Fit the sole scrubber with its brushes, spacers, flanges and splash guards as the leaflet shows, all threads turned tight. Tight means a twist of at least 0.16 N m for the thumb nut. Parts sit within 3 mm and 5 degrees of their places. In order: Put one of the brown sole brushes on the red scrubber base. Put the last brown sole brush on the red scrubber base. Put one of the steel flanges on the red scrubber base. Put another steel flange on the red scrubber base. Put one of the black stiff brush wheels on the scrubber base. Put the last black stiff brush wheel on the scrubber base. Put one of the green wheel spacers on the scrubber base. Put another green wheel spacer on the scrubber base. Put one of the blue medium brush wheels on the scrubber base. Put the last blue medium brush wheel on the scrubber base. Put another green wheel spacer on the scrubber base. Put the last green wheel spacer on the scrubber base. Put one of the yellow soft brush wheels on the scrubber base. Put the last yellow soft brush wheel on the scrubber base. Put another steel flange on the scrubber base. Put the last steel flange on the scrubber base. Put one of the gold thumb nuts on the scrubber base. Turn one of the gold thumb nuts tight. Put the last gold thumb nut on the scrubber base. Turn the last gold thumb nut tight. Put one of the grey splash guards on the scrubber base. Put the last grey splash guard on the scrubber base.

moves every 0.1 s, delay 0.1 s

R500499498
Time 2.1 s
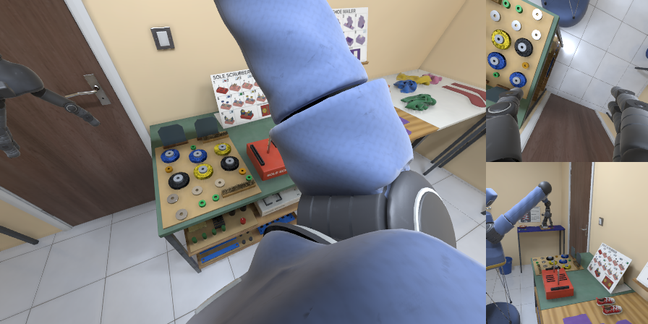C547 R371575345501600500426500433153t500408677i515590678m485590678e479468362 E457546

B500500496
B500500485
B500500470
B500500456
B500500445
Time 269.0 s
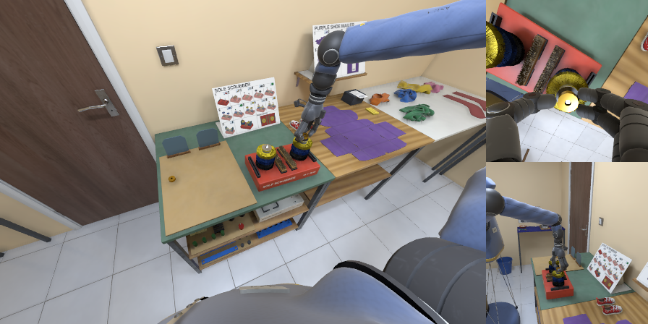C548 R572628402500600500570500572032t500472658i515526660m485526660e649505334 E488547

hold
hold
hold
R500499499500501500500t500506500i500495500m500495500
R500499499500503500500
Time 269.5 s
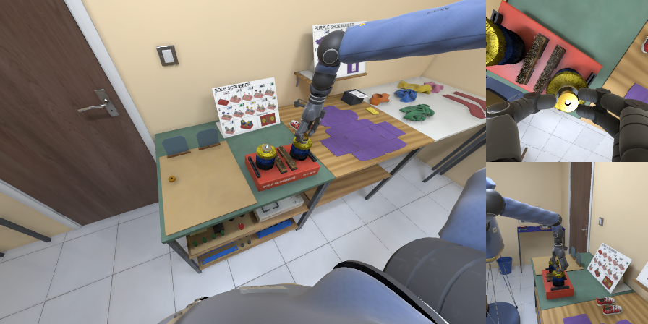C548 R572628402500600500569500572032t500472658i515526660m485526660e650506334 E488547

R499498499500504500500
R499498499500504500500t500498500i500495500m500495500
R499498500500505500500t500500499i500499499m500499499
R499498500500508500500t500503497i500497498m500497498
R499499499500516500500t500508496i500496497m500496497
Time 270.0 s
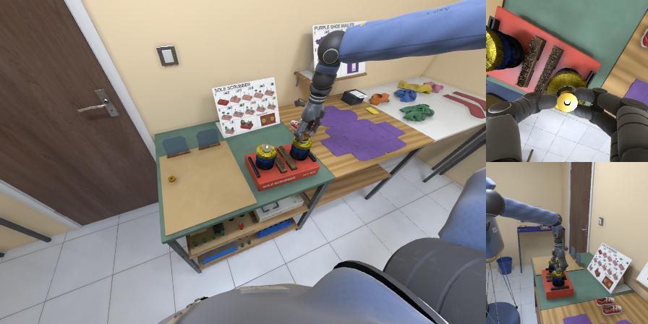C548 R572628403500600500575501566026t500473659i515521660m485522660e650506334 E488547

R499498499500525499500t500505498i500498499m500497499
R500498499500536499500t500505499i500497500m500496499
R500498499501545500500t500506498i500497499m500495498e503507500
R500498499501549500500i500496499m500494498
R500498499500549500500t500507497i500495498
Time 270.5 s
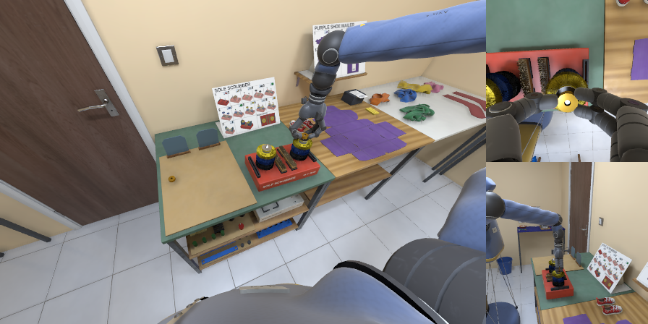C548 R572628403500600500599500512024t500475658i515521660m485522660e651509334 E488547

R500498499500549501500e503509501
R500498499500550501500t500508497m500493497
R500498498500550500500
R500498499500549500500e502507501
R499498499500549500500
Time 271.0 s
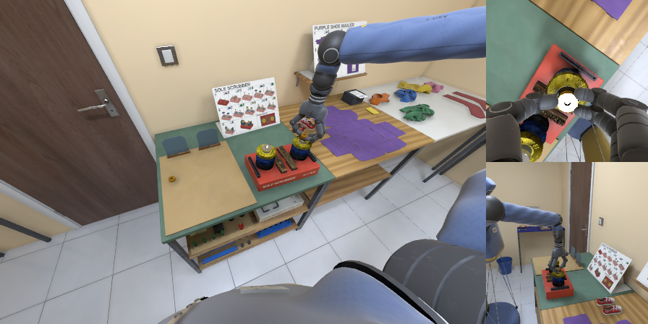C548 R572628403500600500571500429023t500475658i515520660m485521660e652513334 E488547

R499498498500549500500
R500498498500550500500e503507500
R500498498500550500500
R499498498500549500500e503507500
R499498498500549500500
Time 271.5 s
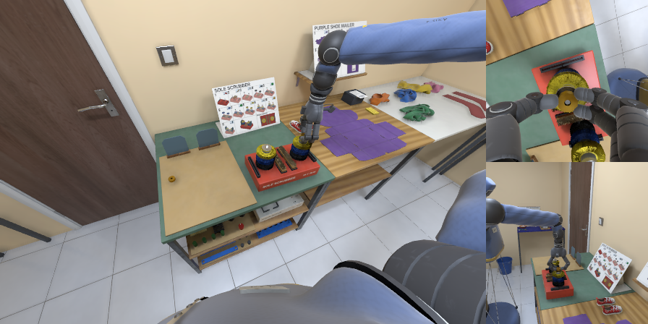C548 R573628403500600500488500401023t500475658i515520660m485521660e653515335 E488547

R499498498500550500500e503507500
R499498499500550500500
R499498499500549500500e502505500
R499498499500549500500
R499498499500550500500e502505500
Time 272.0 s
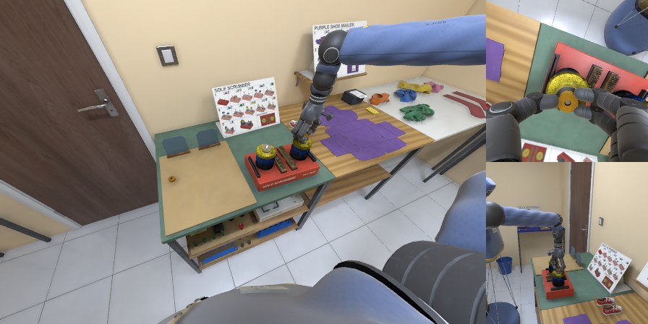C548 R573628402500600500415500448023t500476658i515520660m485522660e654518335 E488547

R499498499500550501500
R499498499500550501500e502506500
R499498499500549500500
R499498499500549500500
R499498500500549500500e501505501
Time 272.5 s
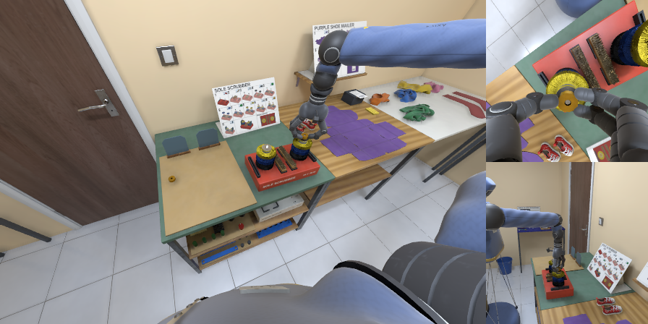C548 R572628402500600500406500535023t500476658i515521660m485522660e655521335 E488547

R499498500500550500500
R499498500500550500500e500503501
R499498500500550500500
R499498500500549500500
R499499500500545501500e501501499
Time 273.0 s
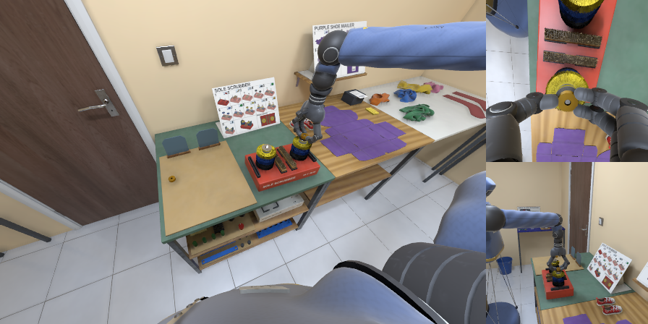C548 R572628402501600500470500595023t500476659i515521660m485521660e655522336 E488547

R499498500500538501500e498489498
R500498499500526500500
R500498499500513500500
hold
hold
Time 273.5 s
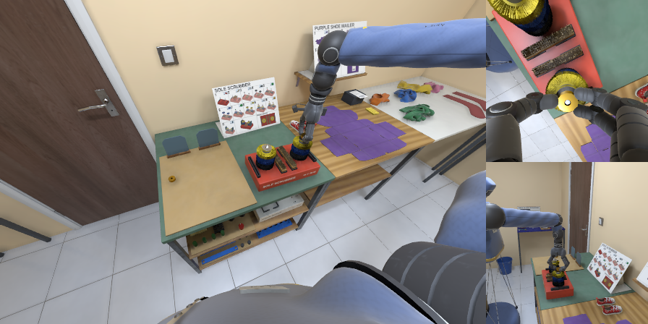C548 R572628402500600500519500598023t500476658i515521660m485521660e655520335 E488547

R499498499500500500500
hold
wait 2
R500498499500498500500t500506497
R500498499500496500500t500503499i500498499m500497499
R500498499501492500500t500499500i500501500m500501500
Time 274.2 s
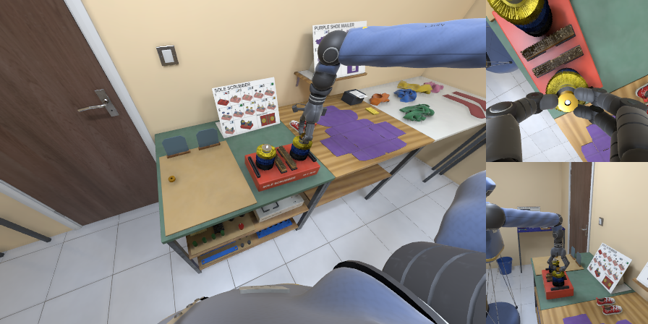C548 R572628402500600500518500598023t500476658i515521660m485521660e655520335 E488547

R500498499501488500500t500498500i500502500m500502500
R500498499500479500500t500497500i500503500m500503500
R500499499500470500500t500497500i500503500m500503500e499498500
R499499499500461499500m500503500
R499498499500455499500
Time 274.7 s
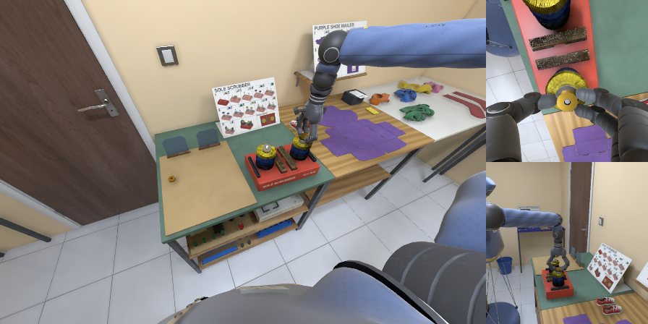C548 R572628402500600500488500599030t500472659i515524660m485524660e655520335 E488547

R500499498500452500500t500501500i500502500e500498499
R500499498500451500500t500501500m500501500
R500498498501451500500e500496498
R499498499500451500500
R499498499500451500500
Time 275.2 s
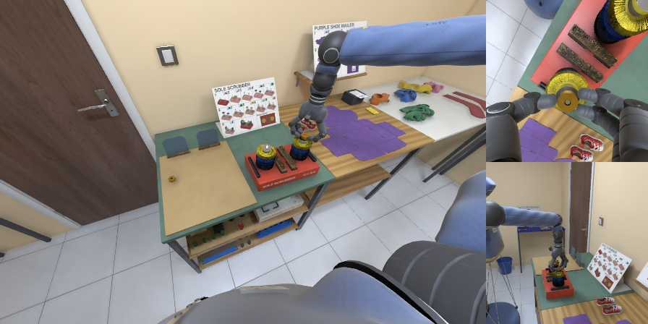C548 R572628402500600500416500555032t500472659i515526660m485526660e654518335 E488547

R499498499500451500500e499497500
R500498499501451500500
R500498499501451499500e498495500
R500499499500451499500
R498498500500451500500e497496501
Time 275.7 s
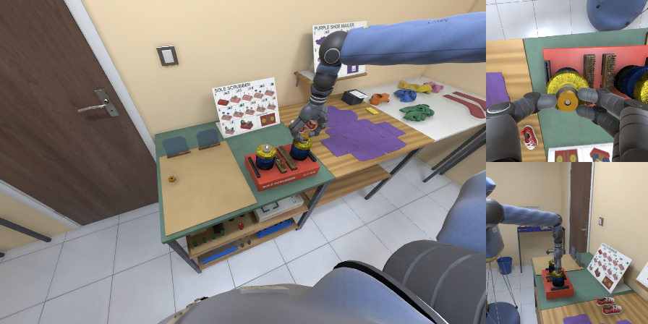C548 R573628402500600500405500469032t500472659i515526660m485526660e654515334 E488547

R499499499500451500500
R499498499501451500500e497495500
R499498499501451500500
R499498499500451499500
R499499499500451499500e497495501
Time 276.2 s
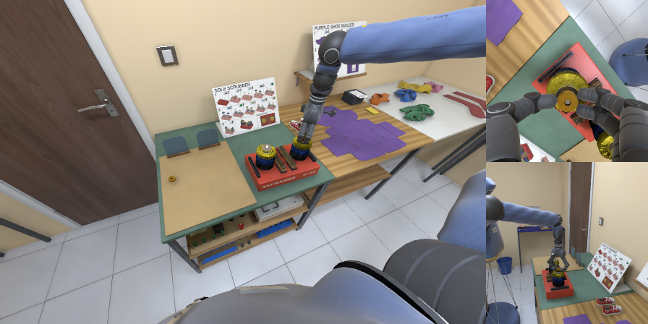C548 R573628403500600500465500406032t500472659i515526660m485526660e652512334 E488547

R498498500500451500500
R499498499500451500500e498494499
R499498499501451500500
R499498499501451500500e498494499
R498499498500451500500
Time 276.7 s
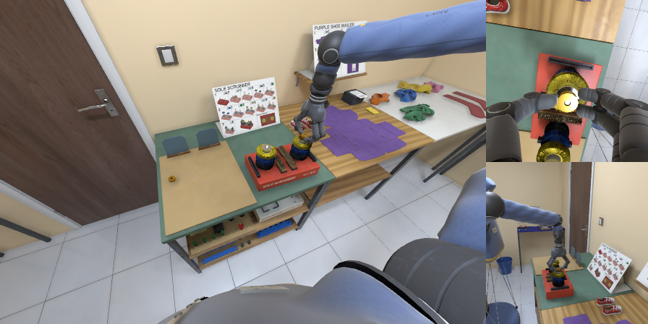C548 R573628403500600500559500419032t500472659i515526660m485526660e650508334 E488547

R498498499500451500500
R499498499500451500500e497495500
R499498499501451500500
R499498498501451500500e497493499
R499499498500451499500
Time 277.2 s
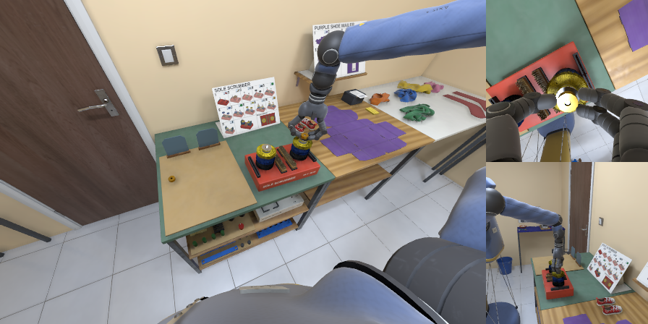C548 R572628403500600500599500487032t500472659i515526660m485526660e649505334 E488547

R499498498500451499500
R499499498500455500500
R499498498500463500500e507512500
R499498499500474500500e509519502
R500499499500487500500
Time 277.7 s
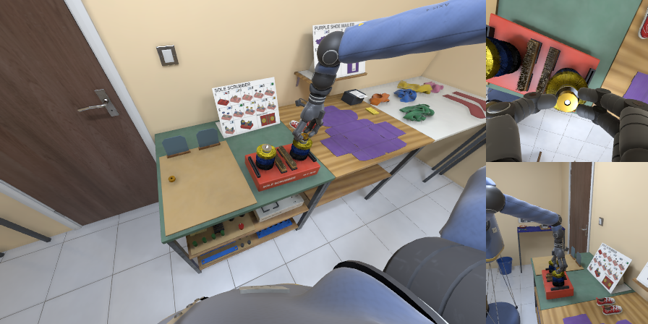C548 R572628402500600500577500564032t500472659i515526660m485526660e648503334 E488547

hold
hold
hold
hold
R499499499500502500500t500506500i500495500m500495500
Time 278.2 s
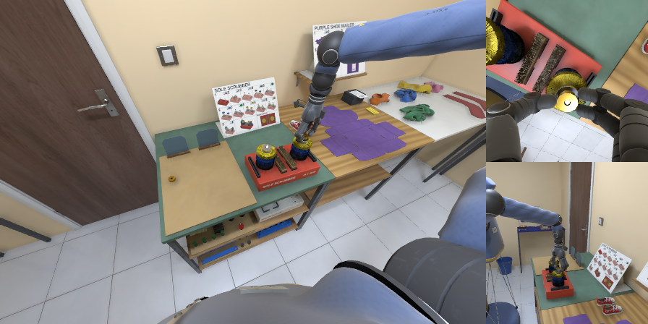C548 R572628402500600500569500573032t500472659i515526660m485526660e649506334 E488547

R499499499500503500500
R499498499500504500500t500501500i500495500m500495500
R500498499501504500500t500498500i500495500m500499500
R500499499500505500500t500499499i500499500
R499499499500508500500t500504498i500498499m500497499
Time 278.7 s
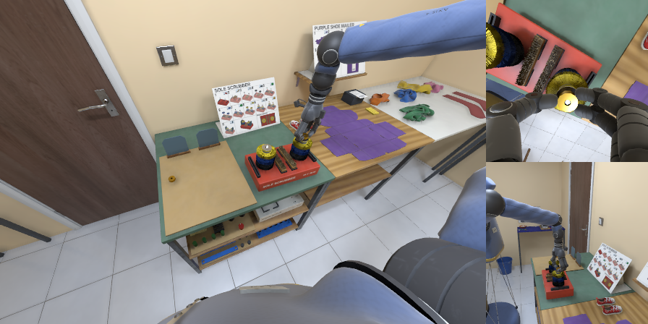C548 R572628402500600500572500569026t500473659i515521660m485523661e650507334 E488547

R499498499500516500500t500508496i500496497m500494497
R499498499500525500500i500496498
R499498499500537500500t500508497i500495498m500494497e502506501
R499498499500545500500t500508497i500495498m500493498
R500498499500549500500t500509497i500494498
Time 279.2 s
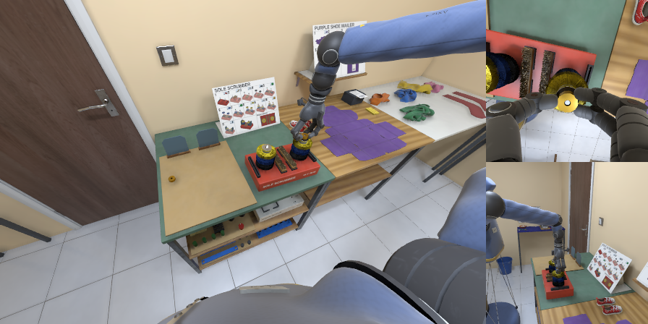C548 R572628402500600500593500538024t500475658i515520659m485522660e650508334 E488547

R500498499500551500500t500510496i500493497m500492497e503508501
R500498499500551500500
R500498499500550500500
R500498499500550500500m500492496e504508500
R500498499500551500500
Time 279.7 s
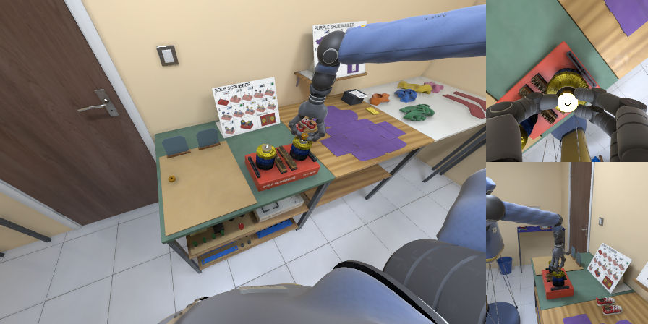C548 R572628403500600500586500450023t500475659i515520660m485522660e652512335 E488547

R500498499500551500500e503506500
R500498498500550500500
R500498498500550500500
R500498498500550500500e503507500
R500498498500550500500
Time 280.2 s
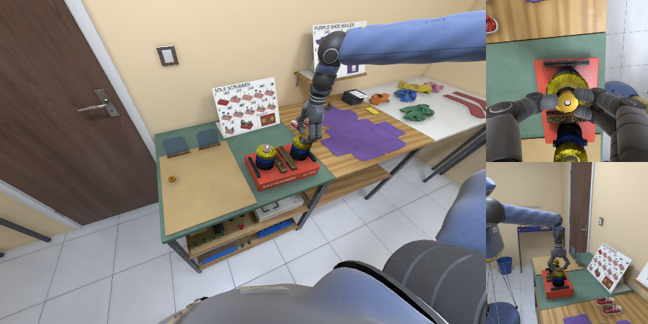C548 R573628403500600500503500400023t500475659i515520660m485522660e653516335 E488547

R499498498500549500500e502506500
R499498498500549500500
R499498498500548500500e502506500
R499498499500548500500
R499498499500548500500e503506500
